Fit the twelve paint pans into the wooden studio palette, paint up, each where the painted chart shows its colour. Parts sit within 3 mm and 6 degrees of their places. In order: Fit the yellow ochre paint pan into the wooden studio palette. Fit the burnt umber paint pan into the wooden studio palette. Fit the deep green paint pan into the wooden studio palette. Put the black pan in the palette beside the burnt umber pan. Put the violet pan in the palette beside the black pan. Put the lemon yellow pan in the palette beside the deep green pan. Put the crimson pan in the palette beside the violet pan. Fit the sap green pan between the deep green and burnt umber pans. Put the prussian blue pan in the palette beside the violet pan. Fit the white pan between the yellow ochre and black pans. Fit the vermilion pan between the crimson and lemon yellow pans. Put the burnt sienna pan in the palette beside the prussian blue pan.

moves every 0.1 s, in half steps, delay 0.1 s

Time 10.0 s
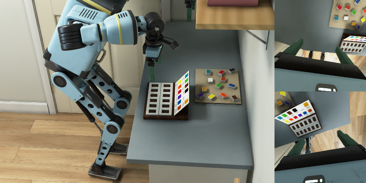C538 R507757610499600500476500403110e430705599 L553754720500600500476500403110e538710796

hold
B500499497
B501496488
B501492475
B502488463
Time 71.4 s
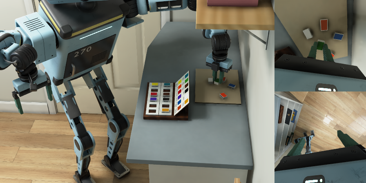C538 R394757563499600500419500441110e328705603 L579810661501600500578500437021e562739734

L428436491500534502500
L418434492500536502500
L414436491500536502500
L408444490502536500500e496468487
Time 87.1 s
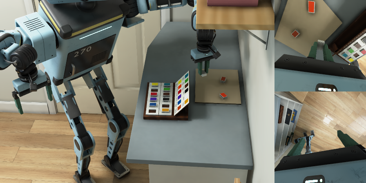C538 R394757563499600500419500441110e328705603 L561797661501600501407501463021e562735739

L442460457500462502500e496474457
L438466456500462502500e495478453
L434478458500462500500e493480450
L429492459500462500500e492482448
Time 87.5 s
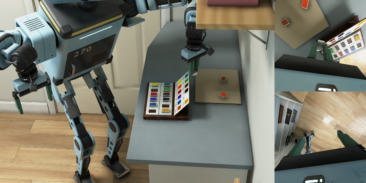C538 R394757563499600500419500441110e328705603 L548789651500600501421500438021e561730728

L431510459500462500500
L436528458500462500500
L441540459500464500500
L444544457498462500500
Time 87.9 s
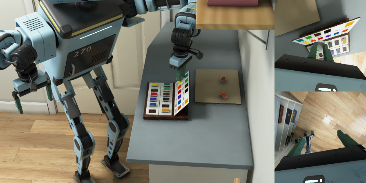C538 R394757562499600500419500441110e328705603 L533793642500600501442501419021e559728716

L448548456498462500500
L452550456500462500500e479510436
L456550459500462500500e477514440
L463544462498464500500e481518453
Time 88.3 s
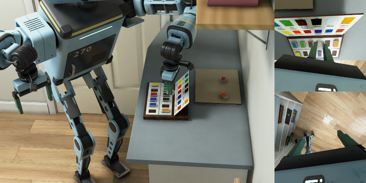C538 R394757563499600500419499441110e328705603 L522803632500600501468501405021e555731702

L472536472498466500500
L481528481500470500500
L491514491500482500500
hold
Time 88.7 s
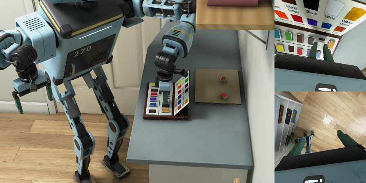C538 R394757562499600500419500441110e328705603 L516811627500600501491501400021e551734693

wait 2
L500500500
hold
L500506500
L502514498
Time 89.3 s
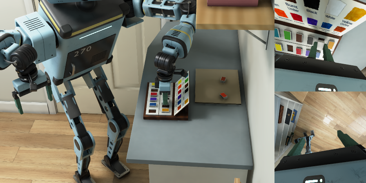C538 R394757562499600500419500441110e328705603 L516811626500600500492500400021e551735692

L502522498
L502524498
L500518500498500500510
L500508500498500500508
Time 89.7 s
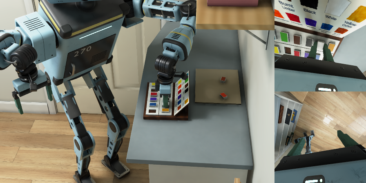C538 R394757562499600500419500441110e328705603 L517815626500600501492501400021e551737692

hold
L500500500
hold
hold
L500486500
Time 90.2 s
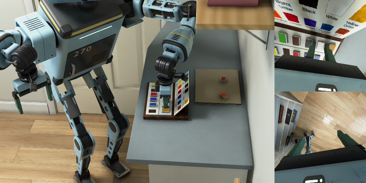C538 R394757562499600500419500441110e328705603 L517816626500600500492500400029e551738692

L502472500500502500505
L514462504500512500500
L527456510502522500500e509474522
L542444514500528500500e512470530
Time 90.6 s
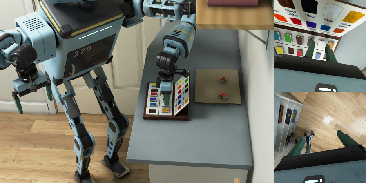C538 R394757562499600500419500441110e328705603 L519809627500600500486500401034e552735694

L556434517500530500500e518472543
L566432518500530502500e517476549
L574442519502530502500e514482543
L582458518502530500500e514492543
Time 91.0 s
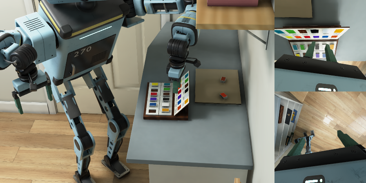C538 R394757563499600500419500441110e328705603 L532796631499600500464500407034e555729703

L590478518500532500500e513502536
L592504518500532500500e511508532
L592526518500530500500
L588540517500530498500
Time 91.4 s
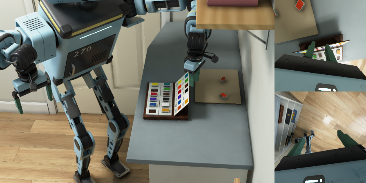C538 R394757563499600500419500441110e328705603 L551793635499600500443500418034e558729711

L586546517500532498500
L586546519500532500500
L584548519500530500500
L576548517500530500500
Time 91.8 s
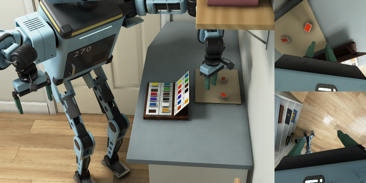C538 R394757562499600500419500441110e328705603 L571803639499600501425500433034e560736714

L568546518500532500500e500518498
L551538514498530498500e500512498
L533528507498524498500e501516496
L516514504500514500500
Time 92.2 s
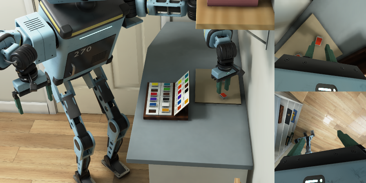C538 R394756562499600500419500441110e328705603 L584812642499600500413500452034e560741714

hold
L500498498
hold
L500502500
L500512500500500498500
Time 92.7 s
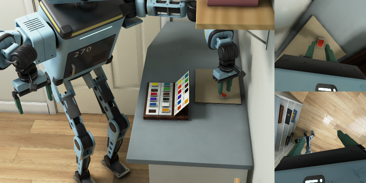C538 R394757562499600500419500441110e328705603 L585813642499600500411500455034e560742714

L498522500500498498500
L498526500
L498522500
L500512500
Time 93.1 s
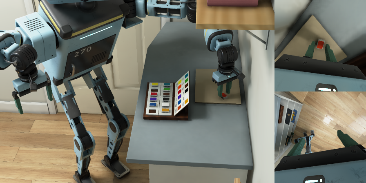C538 R394757562499600500419500441110e328705603 L585817642500600501411500454034e560744713

hold
hold
L500500500498500500482
hold
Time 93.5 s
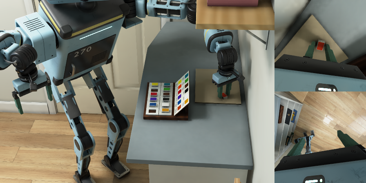C538 R394757563499600500419500441110e328705603 L585818642500600501411500454034e560745713

hold
hold
hold
hold
L500480500500500500504
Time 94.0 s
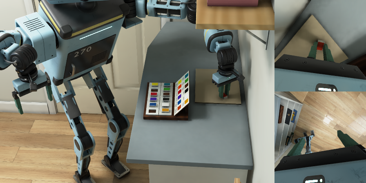C538 R394757562499600500419500441110e328705603 L585818642500600500411500454021e560745713

L496460499500498500500
L482452501500490500500
L463454507502480500500e503472521
L442446511502472500500e504466529
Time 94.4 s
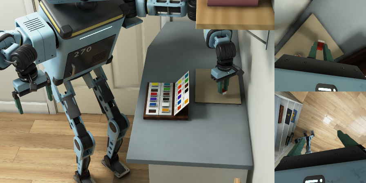C538 R394757562499600500419500441110e328705603 L582810643501600500414500450021e560742715

L423440515500470500500e503462531
L413438515500470500500
L407440516502468502500
L403448516502468502500
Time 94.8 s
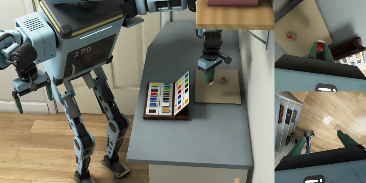C538 R394756563499600500419500441110e328705603 L565797646501600500427501431021e561734722

L401454515500470502500
L396474517500470500500
L392496516500470500500e497482495
L394522517502470502500
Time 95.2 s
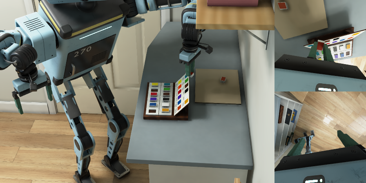C538 R394757563499600500419500441110e328705603 L543790649501600500445501416021e560729725

L399542515502468502500
L403554516500468502500
L407556516500468500500
L413556515500470500500
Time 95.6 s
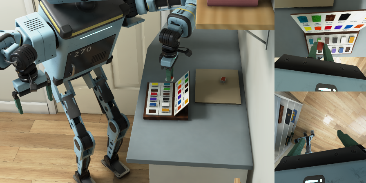C538 R394757562499600500419500441110e328705603 L521799653500600501466501406021e560730719

L423552515500470500500e491512452
L442542511500472502500
L461530506500476502500
L481516503500484500500
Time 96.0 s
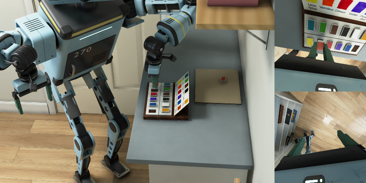C538 R394757562499600500419500441110e328706603 L506809656500600501487501401021e558733709

hold
L500500500
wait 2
L504504501
L508508499498500500500
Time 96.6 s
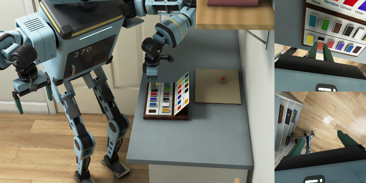C538 R394757562499600500419500441110e328706603 L504811656500600501492501400021e557734707

L508510499
L504512501
L500518500
L500520500500500500510
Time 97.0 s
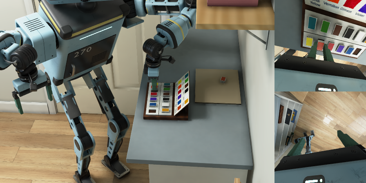C538 R394757563499600500419500441110e328706603 L505813656500600500492500400021e558735708

L500514500500500500508
hold
hold
hold
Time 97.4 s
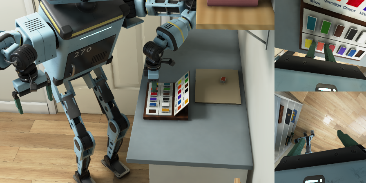C538 R394757562499600500419500441110e328706603 L505816656500600500492500400029e558737708

hold
L500486500
L504472501500498500505
L518466505500488500500
L535466511500476500500
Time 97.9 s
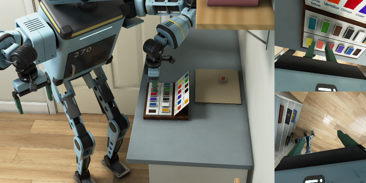C538 R394757562499600500419500441110e328706603 L506812656500600500494500400034e558736709

L556460518500468500500e515480565
L571452523500466500500e512478581
L579450524500464500500e510482584
L581452526500464500500e504488580
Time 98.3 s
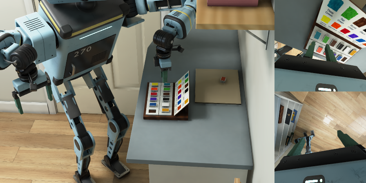C538 R394757563499600500419500441110e328705603 L519802660500600500518500402034e560732722

L585454527500464500500
L587460527502464500500
L589474527502466500500
L593488526500466500500
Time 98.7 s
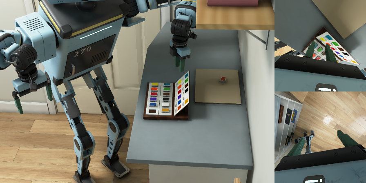C538 R394757563499600500419500441110e328705603 L538793666499600500544500410034e561731739

L594508522500464498500
L595524516500464498500e496508524
L593536512500464498500
L592540510500464500500
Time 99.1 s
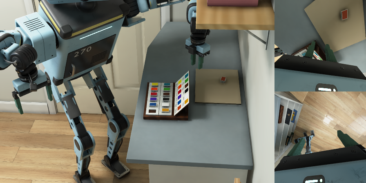C538 R394757563499600500419500441110e328705603 L559795671500600500567500425034e560733748

L590544509502464500500
L588546507500466498500
L580548506500466498500
L570546504500466498500
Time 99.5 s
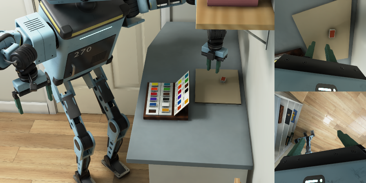C538 R394757562499600500419500441110e328706603 L579805673499600500584501446034e561737748

L554538502500468498500
L536528501500472498500
L516516500498484500500
L504504501498494500500
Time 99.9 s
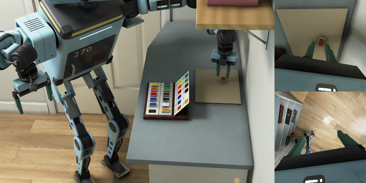C538 R394757562499600500419500441110e328706603 L589813673500600500594501466034e561740744

hold
hold
L500514500
L502524500502500498500e502500488
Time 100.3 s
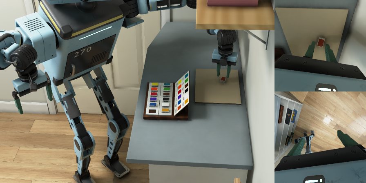C538 R394757562499600500419500441110e328705603 L589813673500600499594500467034e561740744

L502526502
L500520500
hold
L500502498
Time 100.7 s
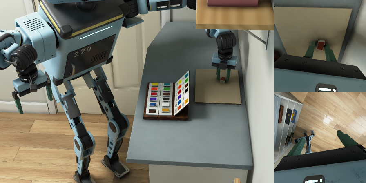C538 R394757562499600500419500441110e328705603 L589818674500600501594500467034e562741742

L500500498500500500482
hold
hold
hold
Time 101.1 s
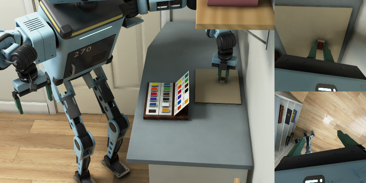C538 R394757562499600500419500441110e328705603 L589818674500600501594500467022e562741742

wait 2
L500480500500500500504
L498460500500502500500
L483454489500512500500
L467460479500524500500
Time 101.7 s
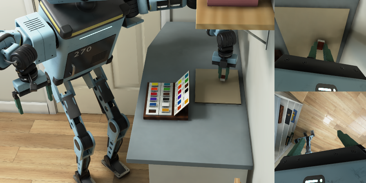C538 R394757562499600500419500441110e328705603 L589814673500600500594500467021e561740743

L451454464500530500500
L436448456500532502500e501476480
L425448450500532502500e499474469
L421452448500532500500e499476464
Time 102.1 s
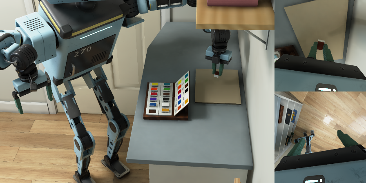C538 R394757563499600500419500441110e328705603 L579804666500600500585500448021e561736741

L419456447500532500500e498476457
L419456447500532500500e497476453
L417462449500532502500e495478451
L415468447500532502500e492474444
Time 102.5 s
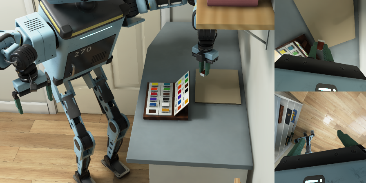C538 R394757562499600500419500441110e328705603 L561794655501600500570500429021e561731732

L411482448500532500500
L408496450500532500500
L410516450500532502500
L412532450500532502500
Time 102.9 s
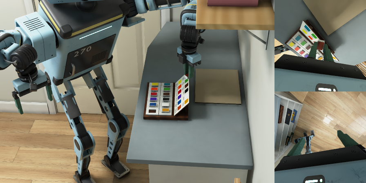C538 R394757562499600500419500441110e328705603 L541789644501600500550500414021e559727719

L416542451500532500500e479508424
L419544449500532500500e473510421
L419544449500532502500e471514423
L421544450498532502500
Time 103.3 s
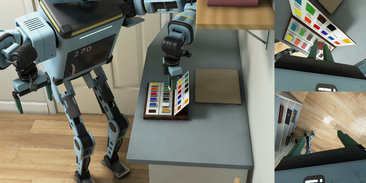C538 R394757562499600500419499441110e328705603 L523798633500600501528500404021e554729701

L427542451498532500500
L434542456500532500500
L451532464498530500500
L467524477498524500500
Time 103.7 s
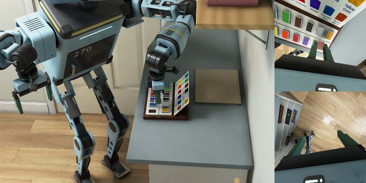C538 R394757562499600500419499441110e328705603 L506807622500600501503501400021e546734685

L483514489500514500500
hold
hold
hold
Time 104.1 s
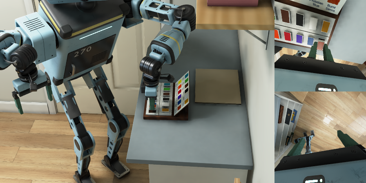C538 R394757562499600500419500441110e328705603 L502811619500600500491500400021e543737681

hold
hold
L502500500
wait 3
L498502498
L494506497500500502500
L494510497
